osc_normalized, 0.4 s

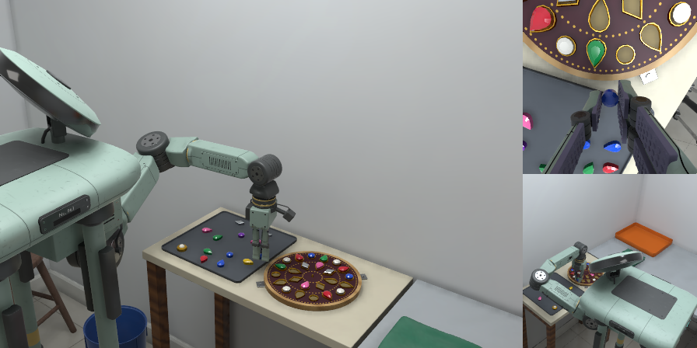R 553 -290 70, 0 0 -100, -98 -21 0, 18. Base. Camera -656 -950 913, 80 44 -41, 49 -87 2

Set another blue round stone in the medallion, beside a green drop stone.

[-0.054, -0.255, -0.102, -0.001, 0.014, 0.021, 0.76, 0.000, 0.000, 0.000]
